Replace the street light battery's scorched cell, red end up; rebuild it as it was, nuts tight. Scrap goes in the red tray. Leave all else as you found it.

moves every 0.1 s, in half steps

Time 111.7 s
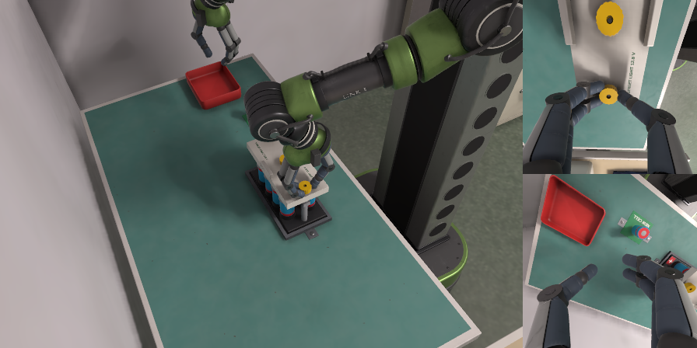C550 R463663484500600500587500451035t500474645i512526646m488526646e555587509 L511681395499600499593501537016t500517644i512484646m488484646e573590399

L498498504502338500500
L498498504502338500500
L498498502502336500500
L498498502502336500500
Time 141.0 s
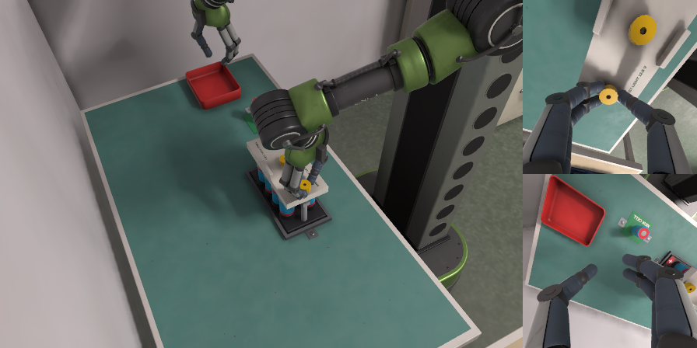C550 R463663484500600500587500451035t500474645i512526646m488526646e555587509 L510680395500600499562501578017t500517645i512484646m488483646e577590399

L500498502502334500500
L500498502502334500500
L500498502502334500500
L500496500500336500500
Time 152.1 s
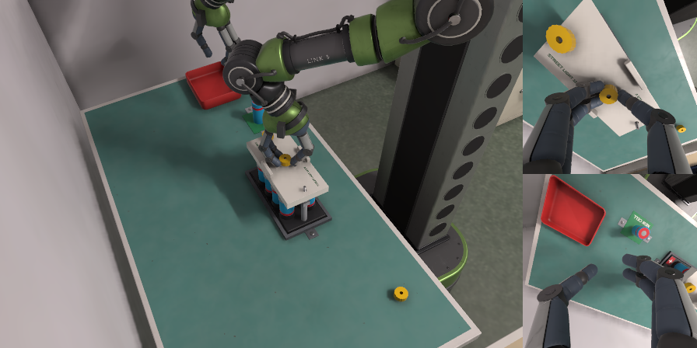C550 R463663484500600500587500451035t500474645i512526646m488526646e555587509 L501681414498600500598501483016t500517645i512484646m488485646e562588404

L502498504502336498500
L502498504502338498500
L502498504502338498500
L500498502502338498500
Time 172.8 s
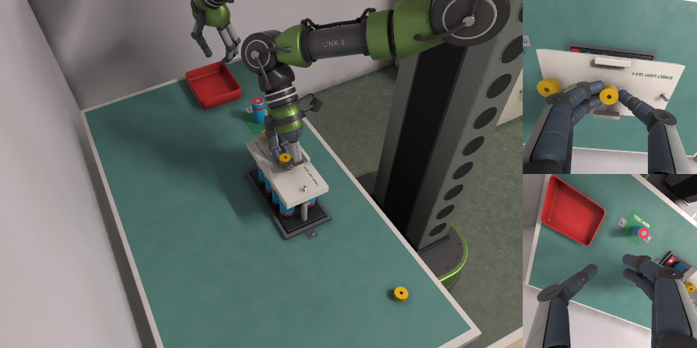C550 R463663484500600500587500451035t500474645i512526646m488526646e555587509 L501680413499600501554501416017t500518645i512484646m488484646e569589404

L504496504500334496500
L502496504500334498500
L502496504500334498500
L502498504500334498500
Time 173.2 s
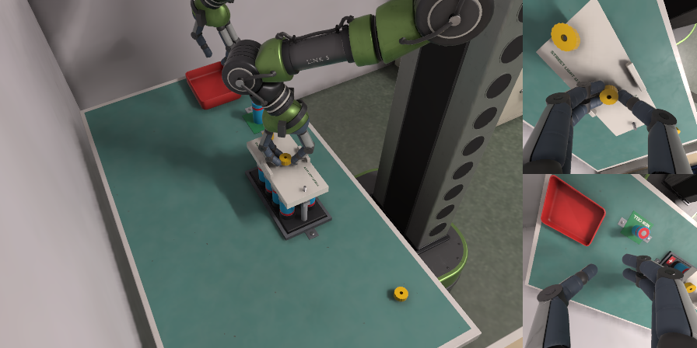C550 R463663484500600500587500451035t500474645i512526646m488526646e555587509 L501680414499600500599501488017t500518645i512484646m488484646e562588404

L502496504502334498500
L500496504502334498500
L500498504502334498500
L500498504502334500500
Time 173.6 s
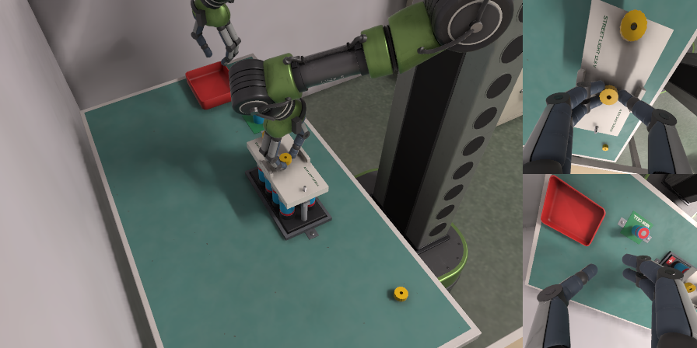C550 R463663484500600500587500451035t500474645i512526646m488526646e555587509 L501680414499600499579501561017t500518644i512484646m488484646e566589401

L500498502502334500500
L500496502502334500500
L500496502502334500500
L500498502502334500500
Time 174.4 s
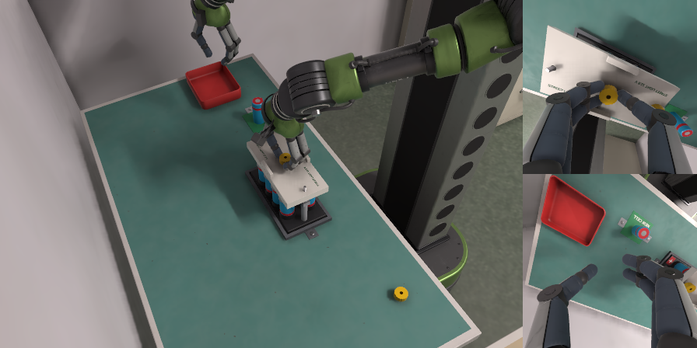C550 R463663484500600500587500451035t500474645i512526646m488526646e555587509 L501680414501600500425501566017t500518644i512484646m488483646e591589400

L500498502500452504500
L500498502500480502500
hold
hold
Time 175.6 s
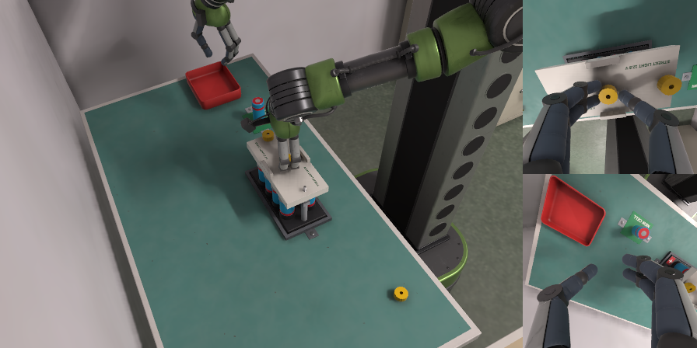C550 R463663484500600500587500451035t500474645i512526646m488526646e555587509 L501680414499600499492501600024t500521645i512480647m488479646e584590400

L504498500502668498500t500501500i500498500m500499500
L504498500502670498500t500501501
L504498498500670498500t500502501m500499501
L504498498500670496500
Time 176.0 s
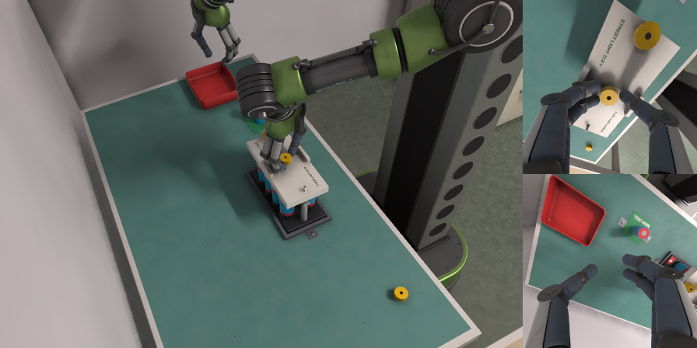C550 R463663484500600500587500451035t500474645i512526646m488526646e555587509 L501680414498600500573501568027t500523645i512478647m488478647e570589400

L506498498498668496500m500499500
L504498500498668496500
L504498500498668498500
L504498498498668498500
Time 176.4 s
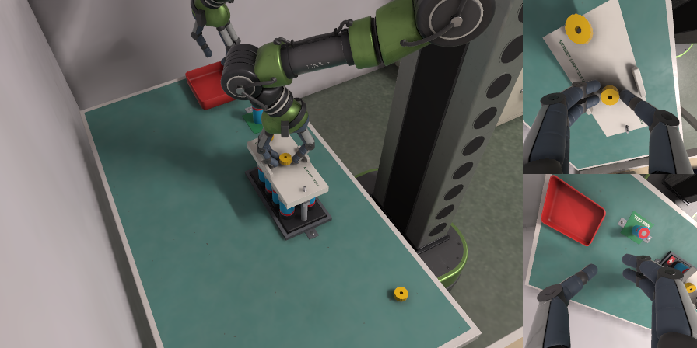C550 R463663484500600500587500451035t500474645i512526646m488526646e555587509 L501680414499600500599501485028t500523645i512478647m488478646e562588403

L504496498500668498500
L502496498498668498500
L502498498498668498500
L502498498498668500500
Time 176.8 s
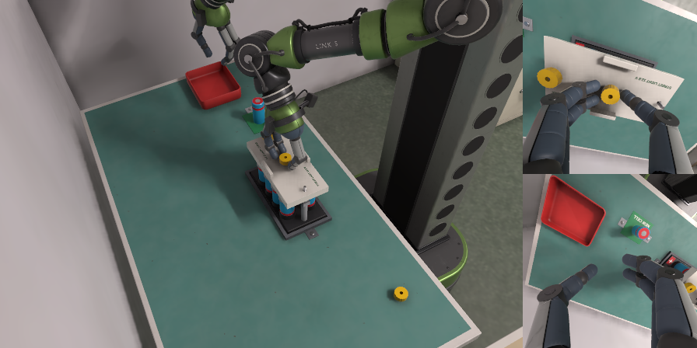C550 R463663484500600500587500451035t500474645i512526646m488526646e555587509 L501680414499600501560501420028t500523645i512478647m488478646e566589405

L502498498498668500500
L500498498498668500500
L502498498498668502500
L502498500500668502500
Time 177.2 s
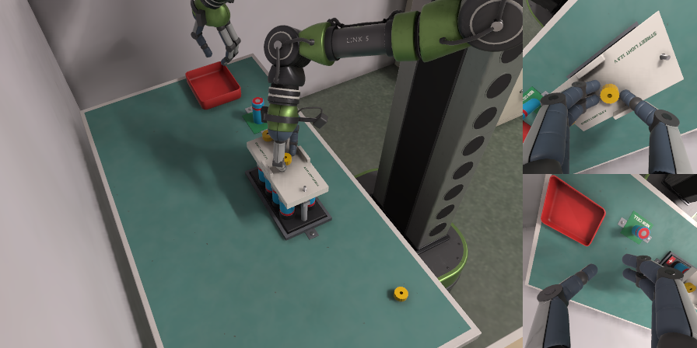C550 R463663484500600500587500451035t500474645i512526646m488526646e555587509 L501680414501600501475501403028t500523645i512478647m488478646e578590401

L502498500500666502500
L500498500500652502500
L500498500500630504500
L498498500500588506500
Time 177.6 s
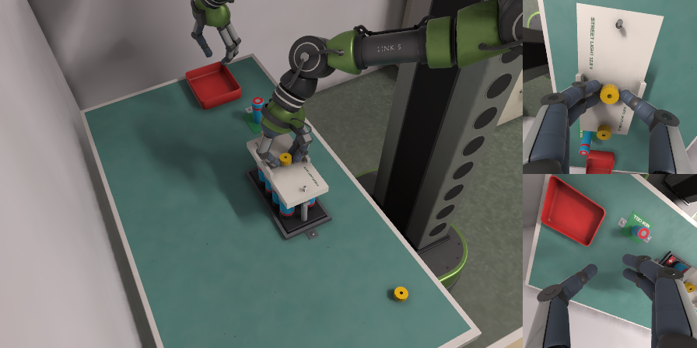C550 R463663484500600500587500451035t500474645i512526646m488526646e555587509 L501680414502600500408502460028t500523645i512478647m488478646e590590397

hold
L498498500500520504500
hold
hold
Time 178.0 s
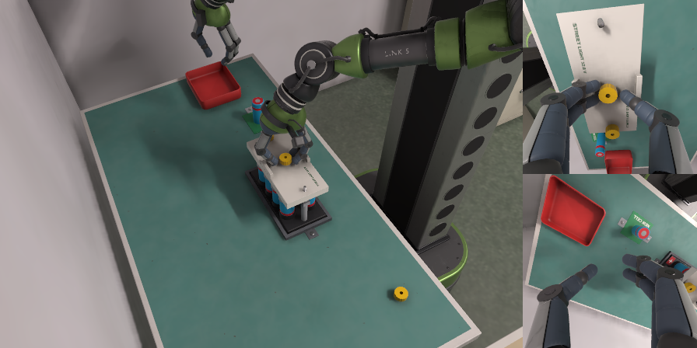C550 R463663484500600500587500451035t500474645i512526646m488526646e555587509 L500680414500600500404500474028t500523645i512478647m488478646e593589397

hold
L502500500500498500500t500496500i500505500m500503500
L504500500500496500500t500495500m500504500
L504500500500490500500t500495500i500505500m500504500
L502498500500484500500t500495500i500501500m500504500
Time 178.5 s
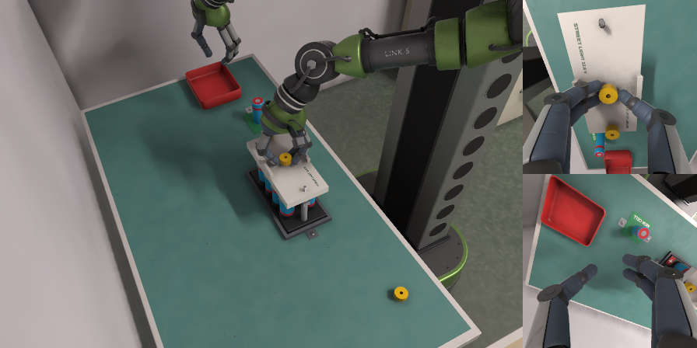C550 R463663484500600500587500451035t500474645i512526646m488526646e555587509 L501680414500600500404500472021t500519646i512481647m488481646e593589396

L502498500500464500500t500500499m500504501
L502500500500440498500t500497499i500503499m500501500
L502500500500404498500t500493497i500507497m500503498
L502500498500372500500t500491497i500507498m500504498
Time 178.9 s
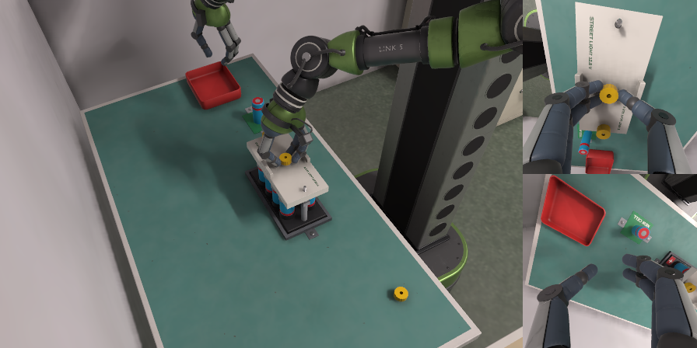C550 R463663484500600500587500451035t500474645i512526646m488526646e555587509 L501680414500600500411501454019t500519645i512482647m488483647e590590397

L502498498500350500500t500493498i500504499m500503499
L504498498498338502500t500492498i500504499m500503499
L504498500498336500500t500492497i500506498
L504498500498334498500t500490497i500507498m500505498
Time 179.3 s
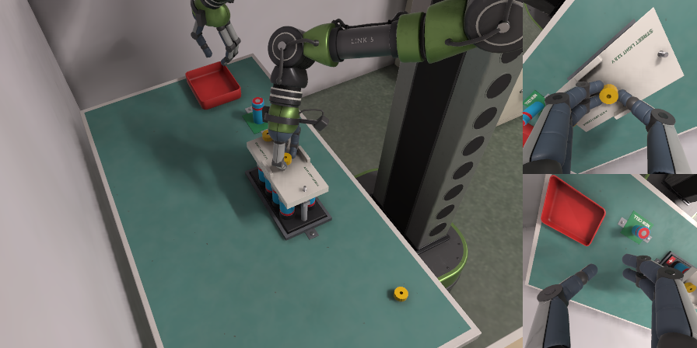C550 R463663484500600500587500451035t500474645i512526646m488526646e555587509 L501680413500600502469501405017t500518645i512483646m488483646e579590401

L504498502498334498500t500489496
L504496502498334496500i500507498m500505498
L504496504498334496500t500490496
L504496504500334496500
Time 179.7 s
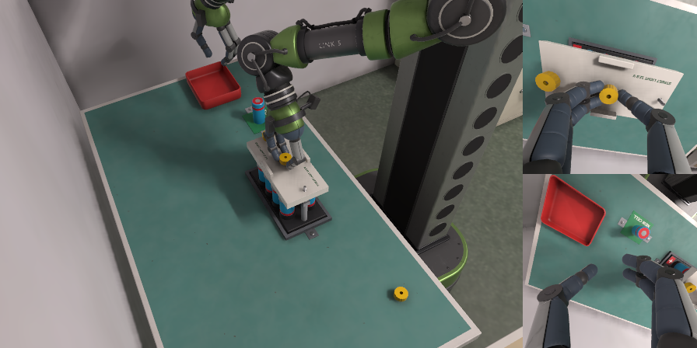C550 R463663484500600500587500451035t500474645i512526646m488526646e555587509 L501680413499600501554501416017t500517645i512483646m488484646e566589405

L502498504500334498500
L502498504502334498500
L502498504502334498500
L500496504502334500500
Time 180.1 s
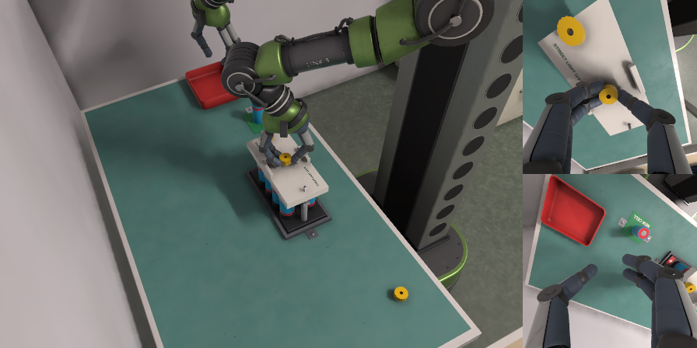C550 R463663484500600500587500451035t500474645i512526646m488526646e555587509 L501680414499600500600501499017t500517645i512483646m488484646e562588403

L500496504502334500500t500491497
L500498504502334500500t500490497
L498498504502334498500t500492497i500506498m500504499
L498498504502334498500i500505498m500503499
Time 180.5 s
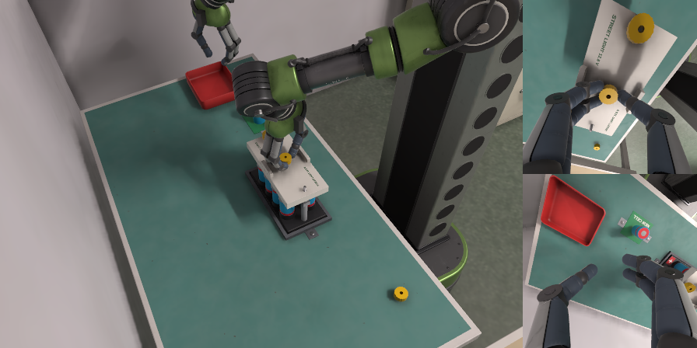C550 R463663484500600500587500451035t500474645i512526646m488526646e555587509 L501680414499600499564501577017t500517645i512483646m488484646e569589400

L498498504502334500500t500493498
L498498502500334500500t500492497i500506498m500504499
L498496500500334500500t500494498i500505499m500504499
L500496500502338500500t500493498i500507498
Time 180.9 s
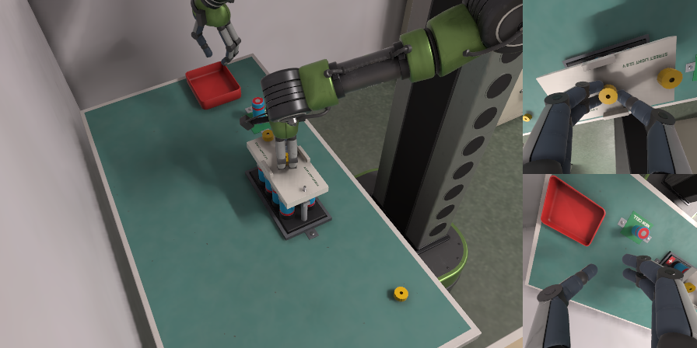C550 R463663484500600500587500451035t500474645i512526646m488526646e555587509 L501680414501600499481501598017t500517645i512483646m488483646e583590400

L500494500502352502500t500492497m500505498
L500492500502372504500t500490497i500509497m500506498
L498494502502412504500
hold
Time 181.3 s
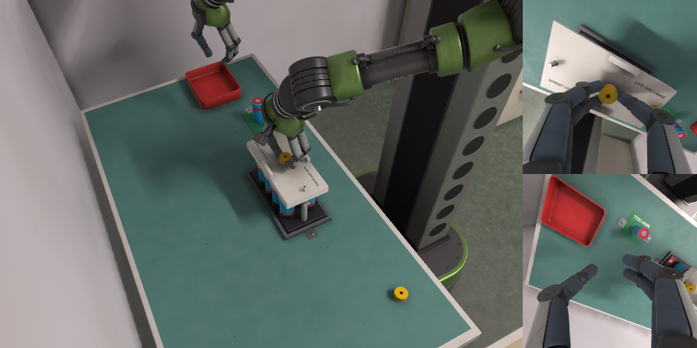C550 R463663484500600500587500451035t500474645i512526646m488526646e555587509 L501679414501600500421501562017t500517645i512483646m488483646e593589400

L500498502t500492498i500508498m500504499
Lt500494498i500506498m500503499
hold
hold
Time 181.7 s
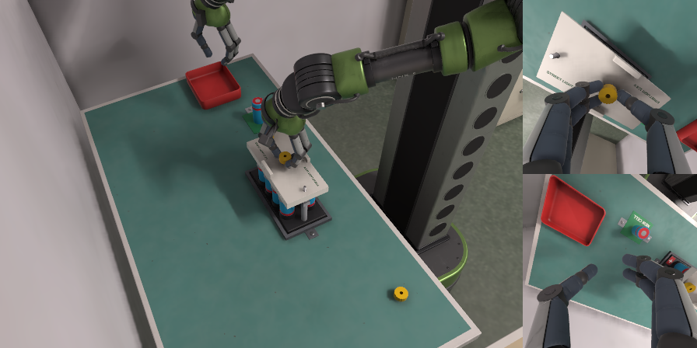C550 R463663484500600500587500451035t500474645i512526646m488526646e555587509 L500679414500600501416500555017t500517645i512482647m488483646e594589399

L502484500i500507498
L504470498498502500500
L512462490498510500500
L522468478500524500500
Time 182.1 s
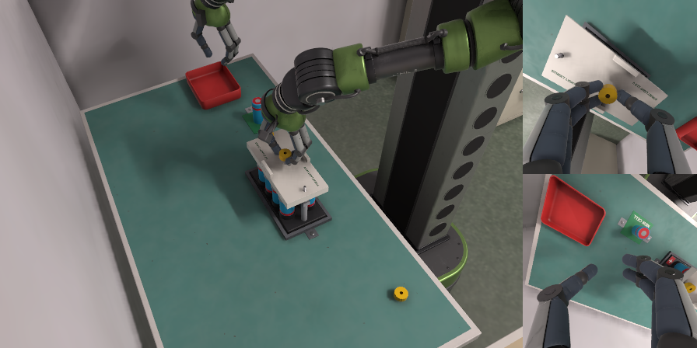C550 R463663484500600500587500451035t500474645i512526646m488526646e555587509 L501676414500600500417500556017t500517645i512482647m488483646e596589399

L541478459500548500500
L555488441500570500500
L575494421500596500500
L589498407500616500500
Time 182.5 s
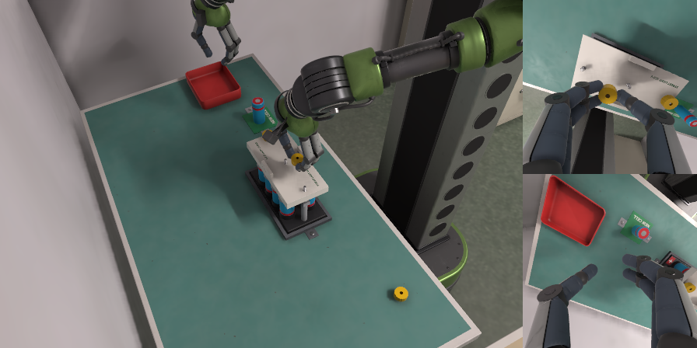C550 R463663484500600500587500451035t500474645i512526646m488526646e555587509 L507673407501600500433501574017t500517645i512482647m488483646e599588402

L600498396502630502500t500493497i500509497m500505499
L606498390502638500500t500492497m500506499
L610498388500640502500t500491496i500510496m500506498
L610498386496642502500t500491497
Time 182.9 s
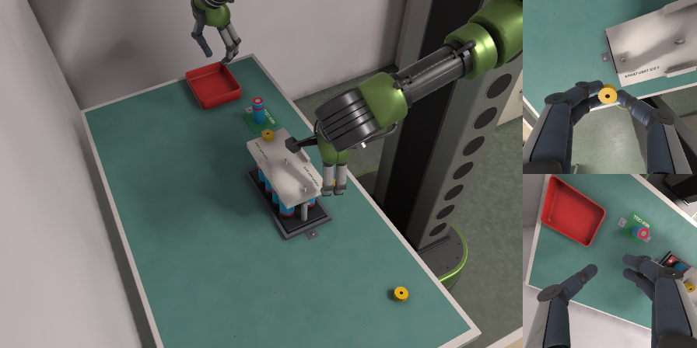C550 R463663484500600500587500451035t500474645i512526646m488526646e555587509 L522673391499600499494501600017t500516645i512482647m488483646e597588408

L612502388490642504500
L610508392486642504500
L599526406490642498500
L585550419494642488500
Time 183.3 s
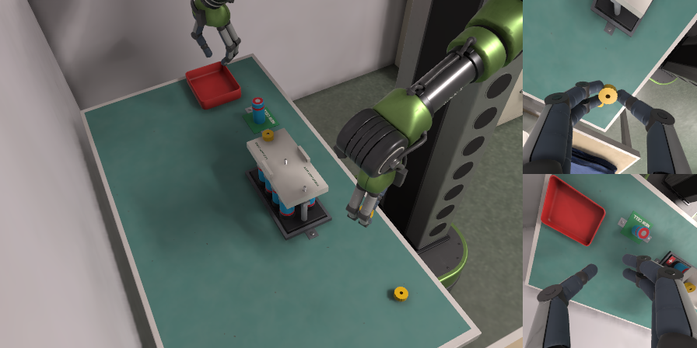C550 R463663484500600500587500451035t500474645i512526646m488526646e555587509 L539674372492600497570508571017t500517645i512483646m488483646e595588411

L561586439498640484500
L541616457500638484500
L522632474500628488500
L512630488498614492500
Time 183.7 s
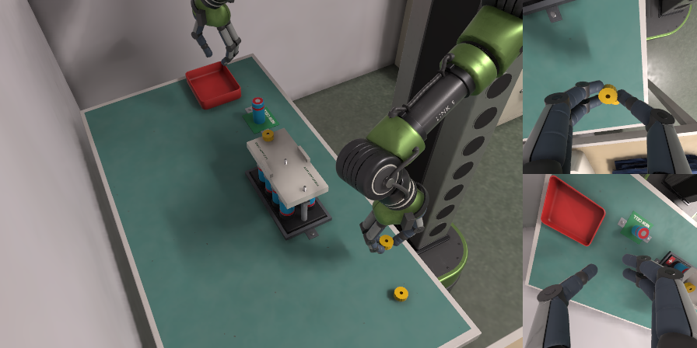C550 R463663484500600500587500451035t500474645i512526646m488526646e555587509 L548690364498600501600502507017t500517645i512483646m488483646e590589407

L504614496498590496500
L502592500498564500500
L502568500498538500500
L502546502
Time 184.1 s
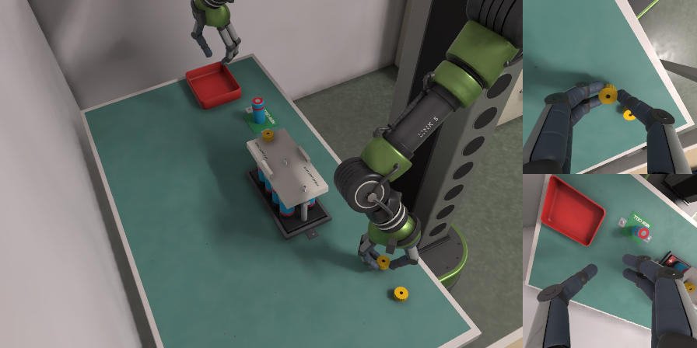C550 R463663484500600500587500451035t500474645i512526646m488526646e555587509 L548706364500600501594500466017t500517645i512483646m488483646e584590402

L500530500
L500518500t500493498i500508498m500504499
Lt500494498i500507498m500503499
hold
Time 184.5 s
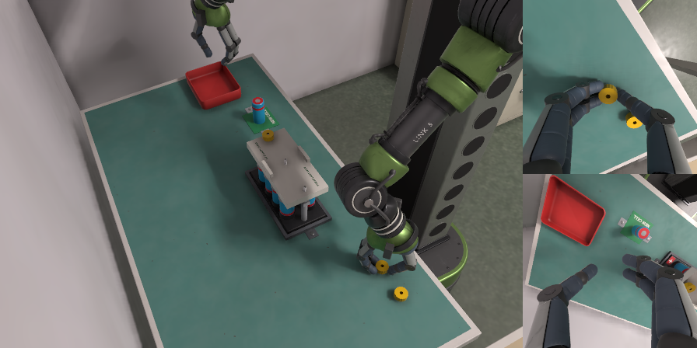C550 R463663484500600500587500451035t500474645i512526646m488526646e555587509 L548710364500600500593500463017t500517645i512483646m488483646e581590400

Lt500493498m500504499
Lt500492497i500508498m500505499
Lt500491496i500509497m500506498
hold
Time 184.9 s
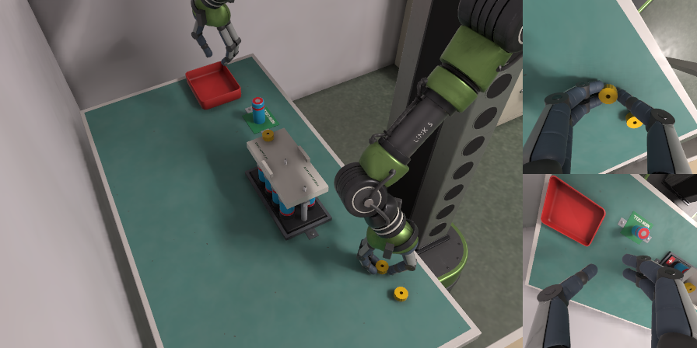C550 R463663484500600500587500451035t500474645i512526646m488526646e555587509 L548710364500600500593500463017t500517645i512483646m488483646e581590400

L500500500t500491497
hold
hold
hold
hold
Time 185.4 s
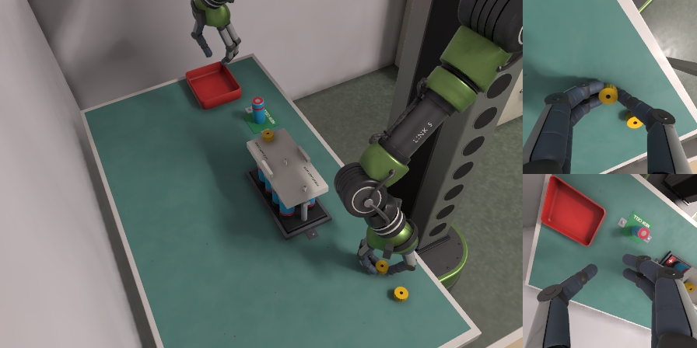C550 R463663484500600500587500451035t500474645i512526646m488526646e555587509 L548710364500600500593500463017t500517645i512483646m488483646e581590400

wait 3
Lm500505499
Lt500496499i500504499m500502500
Lt500501500i500499500m500499500
Lt500502500i500498500m500498500
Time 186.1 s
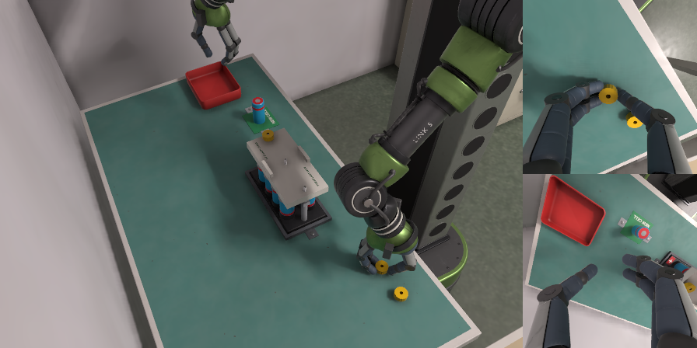C550 R463663484500600500587500451035t500474645i512526646m488526646e555587509 L548710364500600500593500463017t500517645i512483646m488483646e581590400

Lt500503500i500497500m500497500
Lt500504500i500496500m500496500
Lt500506500i500494500m500494500
Lt500507500i500493500m500493500
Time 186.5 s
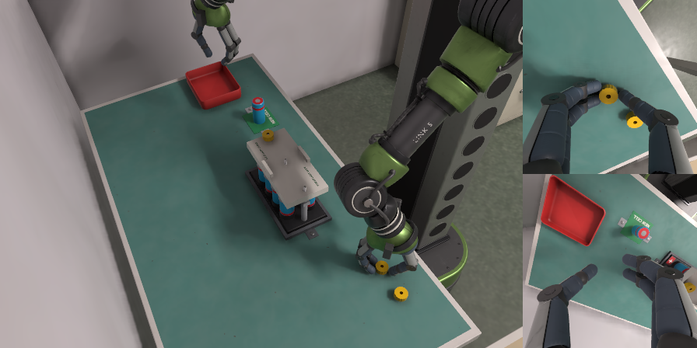C550 R463663484500600500587500451035t500474645i512526646m488526646e555587509 L548710364500600500593500463025t500522645i512479646m488479646e581590400

Lt500507501i500494501m500493501
Li500495501m500494501
hold
L502492502t500501500i500498500m500498500
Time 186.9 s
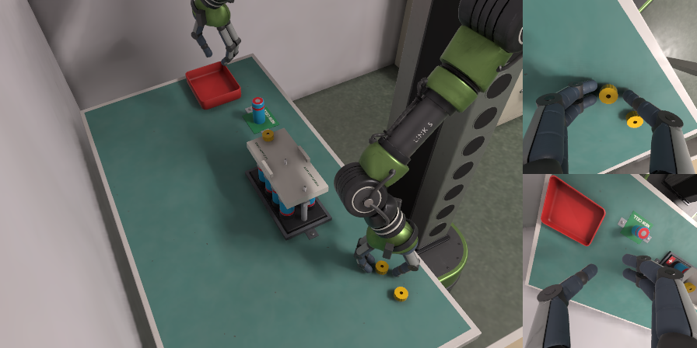C550 R463663484500600500587500451035t500474645i512526646m488526646e555587509 L548709364500600500593500463037t500528646i512474647m488473646e581590400

L502478502500502500500t500495499i500503500m500504500
L502452500500514500500t500490497i500508498m500508498
L502424500500532500500t500489497i500510498m500510498
L502392502500556500500t500503501i500499500m500499500
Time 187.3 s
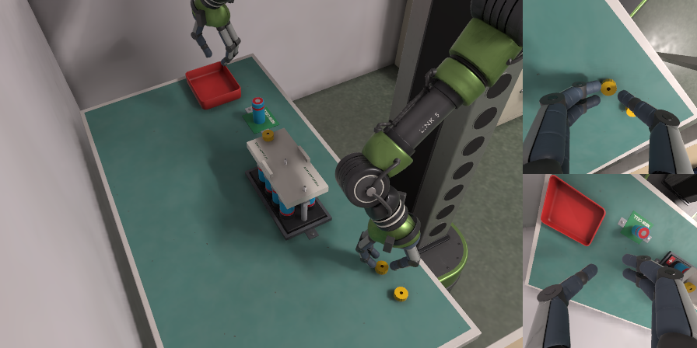C550 R463663484500600500587500451035t500474645i512526646m488526646e555587509 L548704364500600500591500458023t500520643i512479645m488479645e586590403

L502366504500578502500
L494356514500598500500t500507502
L480360530500612500500m500497501
L457386555500622500500
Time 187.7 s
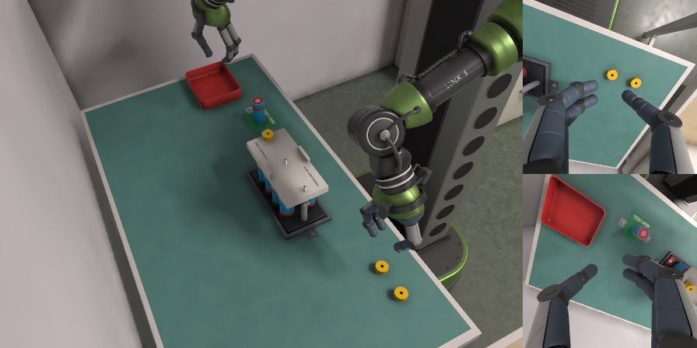C550 R463663484500600500587500451035t500474645i512526646m488526646e555587509 L546681366500600500556500417033t500526645i512476646m488475646e604587411

L435420581500628500500
L414452605500632502500
L402476621500632502500
L394490630502630502500
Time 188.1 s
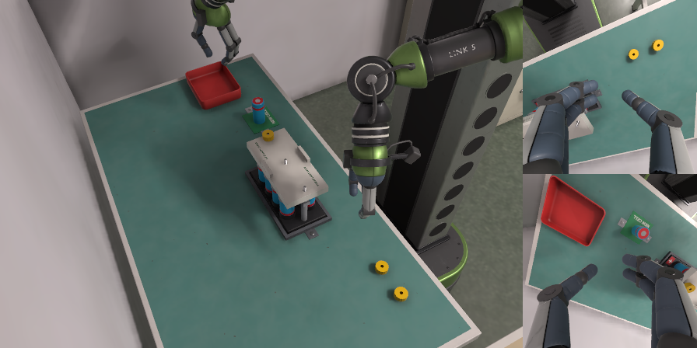C550 R463663484500600500587500451035t500474645i512526646m488526646e555587509 L533673381501600500491500400034t500526645i512475646m488475647e614584402

L392496634502630502500
L392500636502630500500
L392500636502630502500
L392500638502628502500
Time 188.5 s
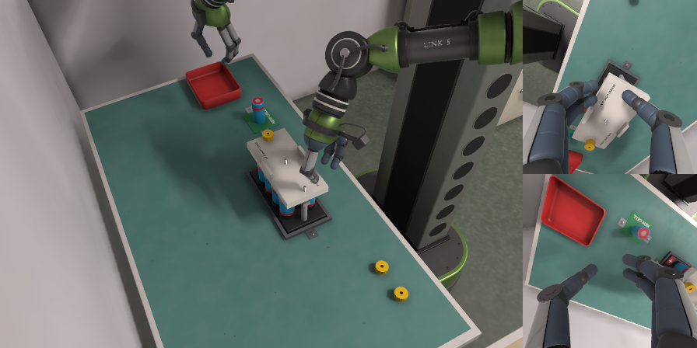C550 R463663484500600500587500451035t500474645i512526646m488526646e555587509 L517673402501600500430500429034t500526645i512475646m488475647e608586393

L392500636502628502500
L394500632502624502500
L398498626502620502500
L408498611502604502500
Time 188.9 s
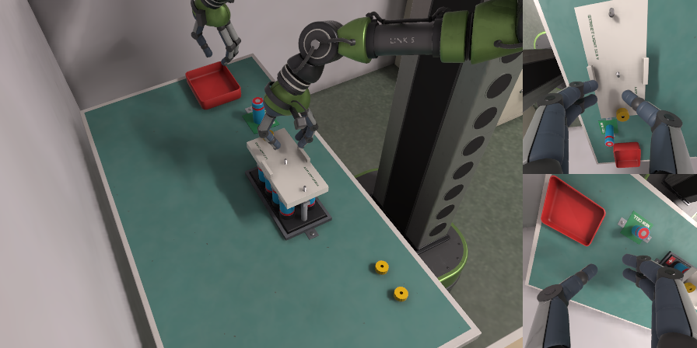C550 R463663484500600500587500451035t500474645i512526646m488526646e555587509 L503673419501600499402501479034t500526645i512475646m488475647e596589395

L423500593502588502500
L443512567502564502500
L465528543502542502500
L482538522
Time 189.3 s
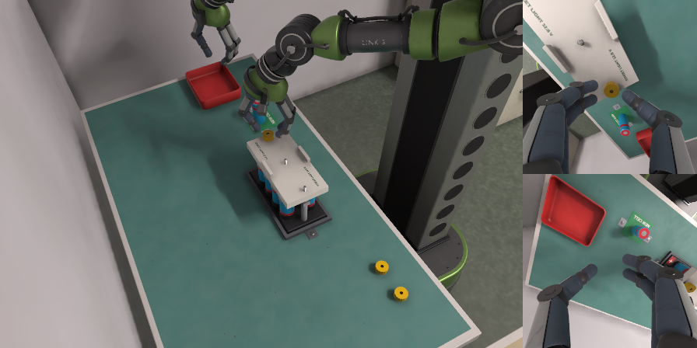C550 R463663484500600500587500451035t500474645i512526646m488526646e555587509 L492675432500600499402501521034t500526645i512475646m488475647e585590398

L494538510
L498530504
L502520500
L502512500
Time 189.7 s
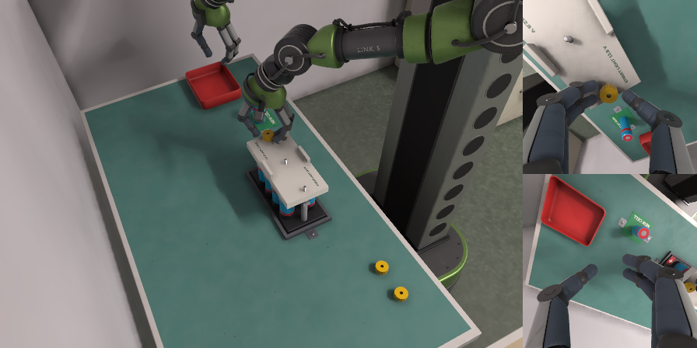C550 R463663484500600500587500451035t500474645i512526646m488526646e555587509 L492680433500600500403500523034t500526645i512475646m488475647e582590400

hold
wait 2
Lm500501500
Lt500491500i500508500m500509500
L502500502t500498500i500501500m500502500
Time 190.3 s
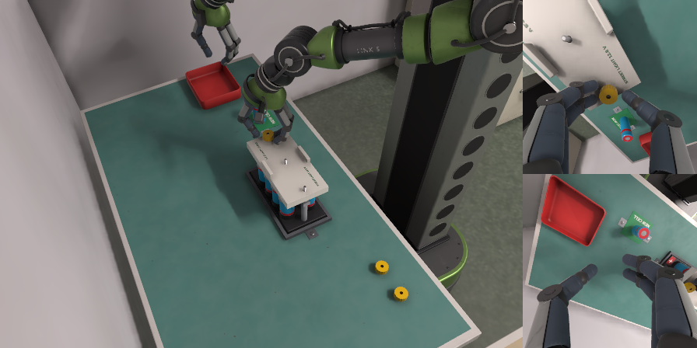C550 R463663484500600500587500451035t500474645i512526646m488526646e555587509 L491681433500600500403500523033t500526645i512475646m488475647e582590400

L502500502500496500500t500493498i500505499m500505498
L502500502500494500500t500488496i500509498m500509497
L502498500502490500500t500485495i500512497m500512497
L502498500500486500500
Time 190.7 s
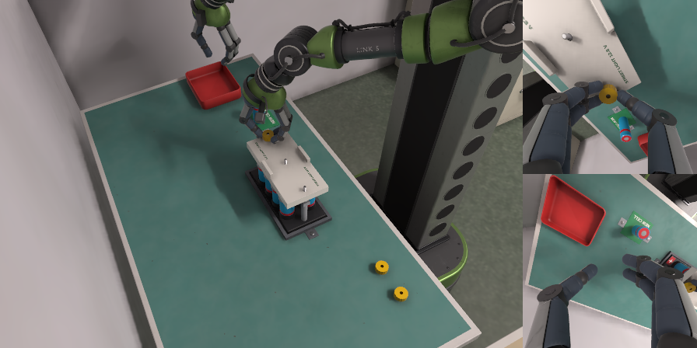C550 R463663484500600500587500451035t500474645i512526646m488526646e555587509 L491681433500600500402500520017t500517644i512483645m488483645e582590400

L502498500500466500500t500489496i500509497m500510497
L502498500500444500500
L504498498500414500500t500488496
L502498498500390500500
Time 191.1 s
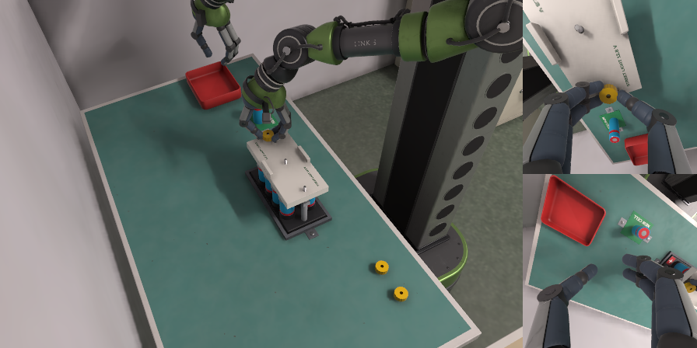C550 R463663484500600500587500451035t500474645i512526646m488526646e555587509 L492681433501600500400501496016t500517644i512483645m488484645e580590400

L502498498498368502500
L502498498498352502500
L504498498498342502500
L504498498498338502500
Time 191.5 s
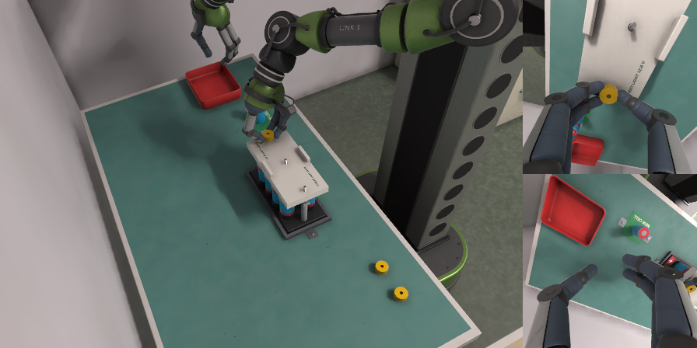C550 R463663484500600500587500451035t500474645i512526646m488526646e555587509 L492681433501600502428501431016t500517644i512484645m488484645e572589405

L504498498498338500500
L504498500498338498500
L504498500498338498500
L506498502498338496500
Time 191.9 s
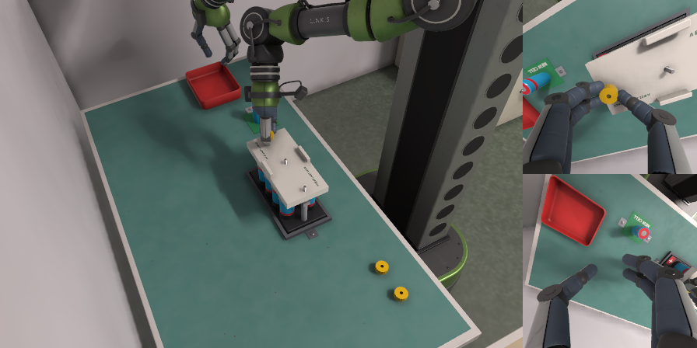C550 R463663484500600500587500451035t500474645i512526646m488526646e555587509 L492681432499600501506502400016t500517644i512484645m488484645e559587412

L506498502498338496500
L506498502500338496500
L504498504500336496500
L504498504502336496500
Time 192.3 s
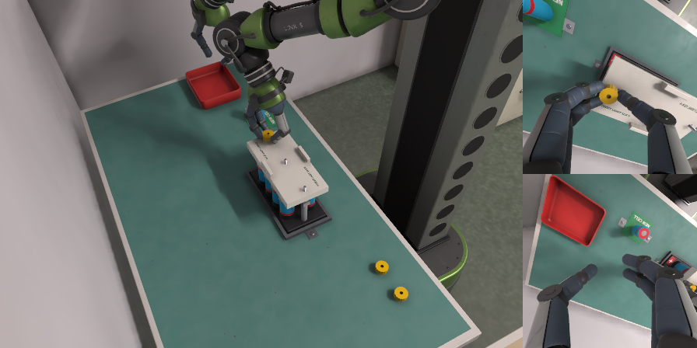C550 R463663484500600500587500451035t500474645i512526646m488526646e555587509 L492681432499600500572501431016t500517644i512484645m488484645e549583414

L504498504502336498500
L502498504502338498500
L502498504502338498500
L500498504502338498500
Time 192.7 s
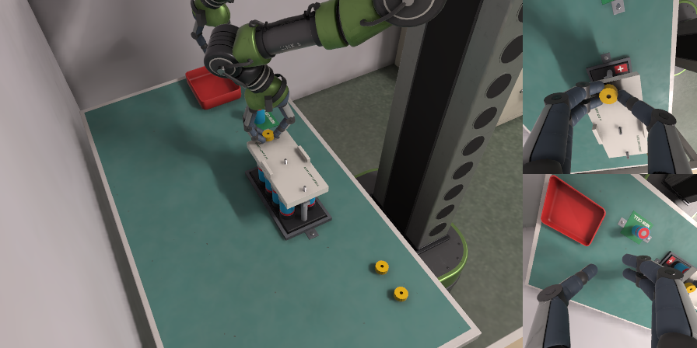C550 R463663484500600500587500451035t500474645i512526646m488526646e555587509 L492681433499600499598501521016t500517644i512484645m488484645e549584409

L500498504502338498500
L500498504502338500500
L500498502502338500500
L498498502502338500500
